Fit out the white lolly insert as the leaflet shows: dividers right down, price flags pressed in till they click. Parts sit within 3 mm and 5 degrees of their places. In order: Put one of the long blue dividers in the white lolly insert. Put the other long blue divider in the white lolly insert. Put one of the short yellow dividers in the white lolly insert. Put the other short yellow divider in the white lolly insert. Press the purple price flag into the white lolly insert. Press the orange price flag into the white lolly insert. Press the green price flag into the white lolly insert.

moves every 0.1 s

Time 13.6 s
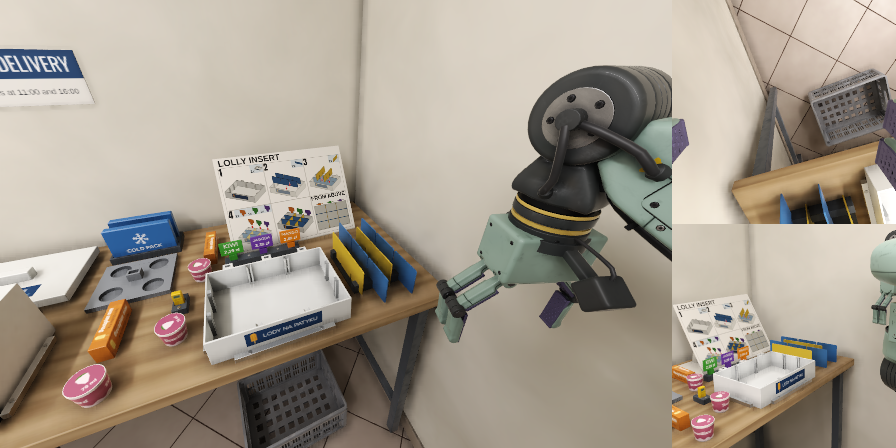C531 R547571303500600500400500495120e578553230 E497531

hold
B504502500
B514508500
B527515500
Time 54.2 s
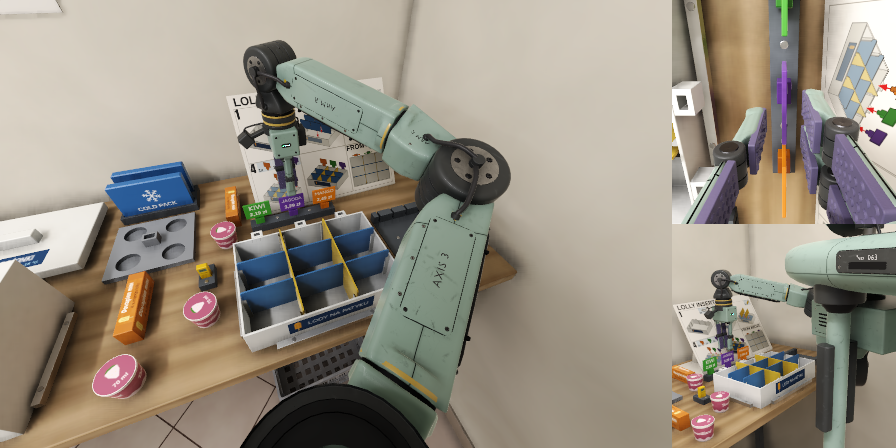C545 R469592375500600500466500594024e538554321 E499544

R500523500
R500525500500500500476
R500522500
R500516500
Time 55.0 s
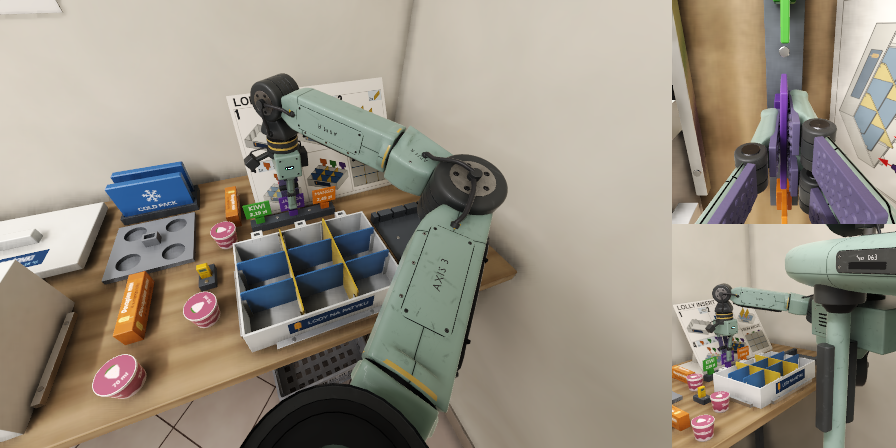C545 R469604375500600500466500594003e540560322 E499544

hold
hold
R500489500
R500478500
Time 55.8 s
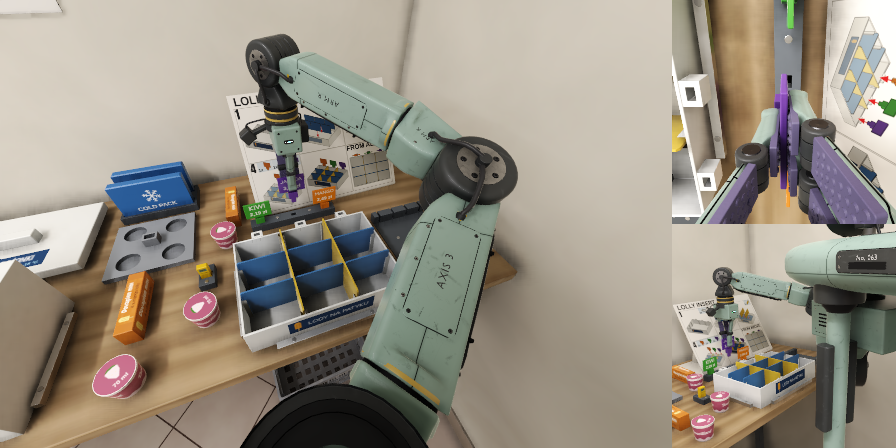C545 R472588374500600500466500594003e540552319 E499544

R546489483
R550496481e538496469
R545501483e533491467
R539502485e527493471
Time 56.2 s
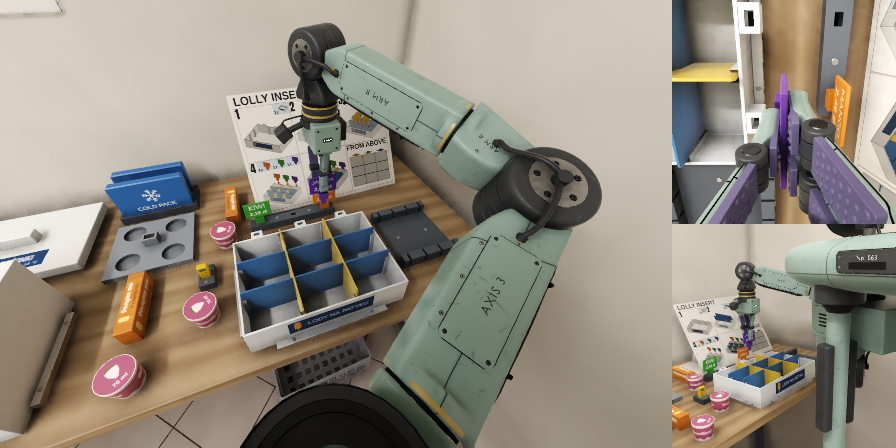C545 R491585366500600501466499594003e555549307 E499544

R527506489
R516510494
R507508498
hold
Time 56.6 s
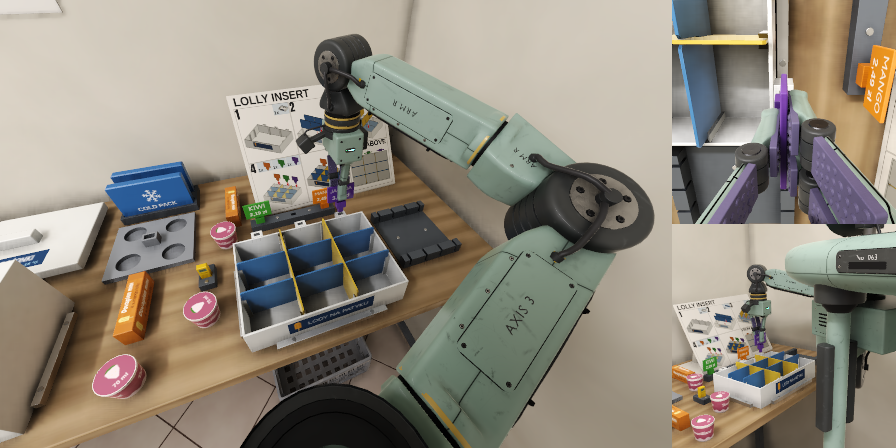C545 R499588363500600500466500594003e561551301 E499544

hold
hold
hold
R499502500
R499504500499499500500
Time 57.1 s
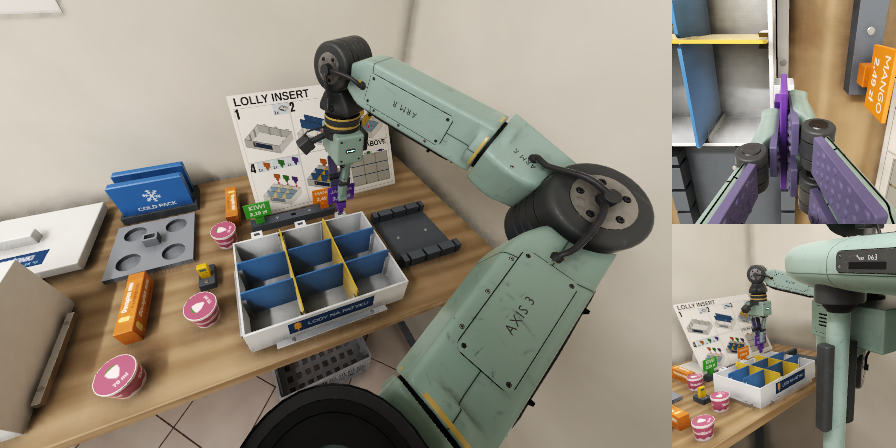C545 R499589363500600500466500594003e561551301 E499544

R499506501
R500506501500500500500
R500506500
R500507500
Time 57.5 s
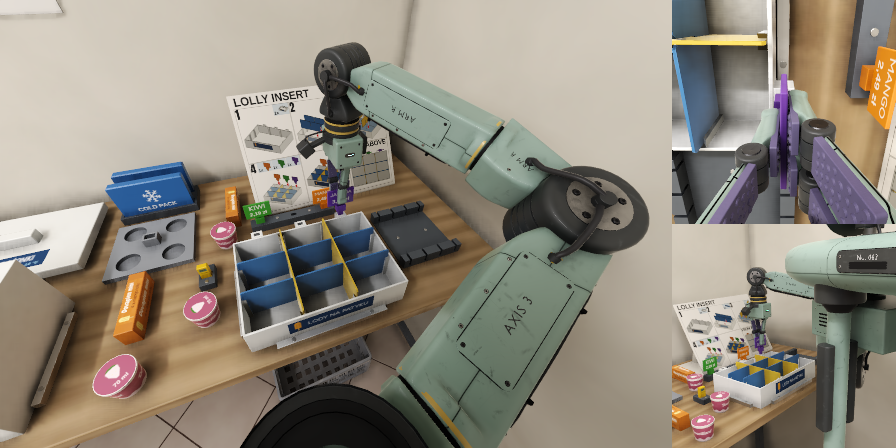C545 R499591364500600500465500594003e561552302 E499544

R500508500
R500506500
R500506499
R500506500
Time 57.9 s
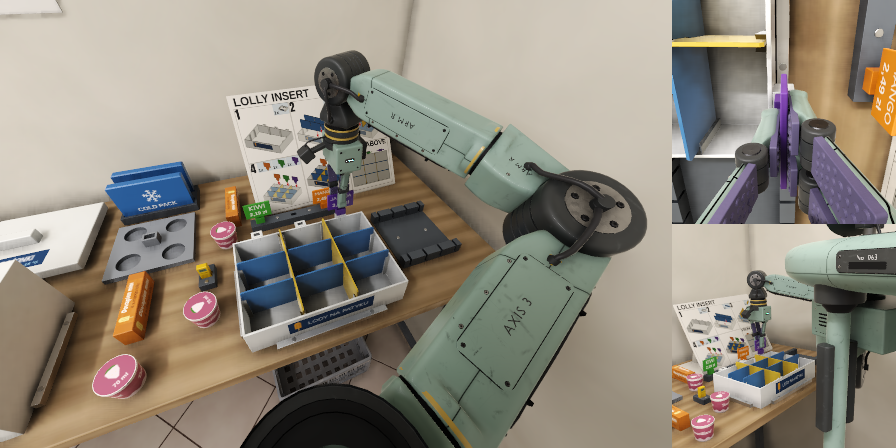C545 R499593363500600500465500594003e561553302 E499544

R500507500
R500509500
R500511500
R500514500
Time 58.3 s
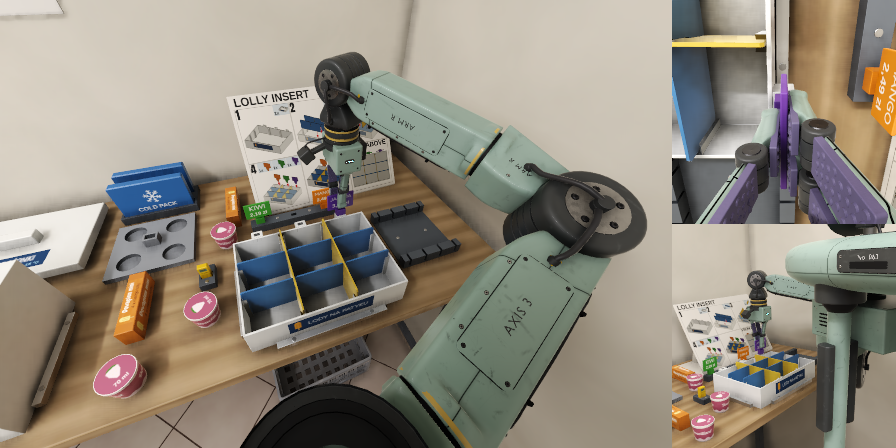C544 R499594364500600500465500594003e561554302 E499544

R500501501
hold
hold
hold
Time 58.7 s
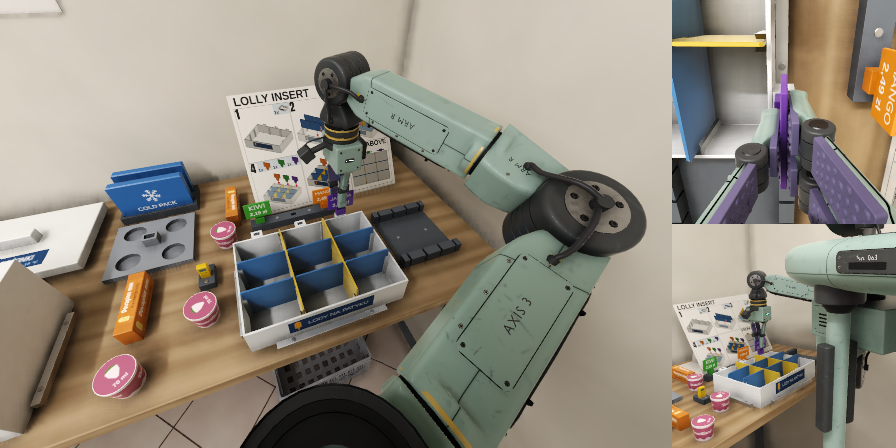C545 R499594364500600500465500594003e561553302 E499544

hold
hold
R500500499500500500518
hold
hold
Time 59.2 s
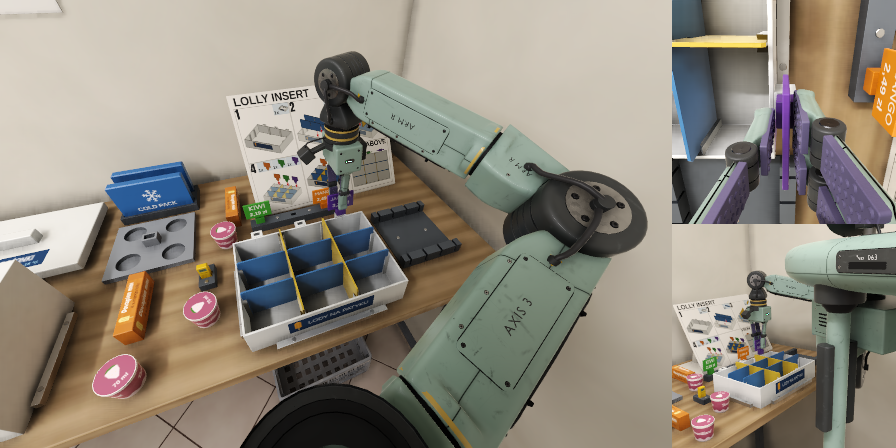C545 R499594363500600500465500594016e561553301 E499544

hold
hold
hold
R500495500
R500485500
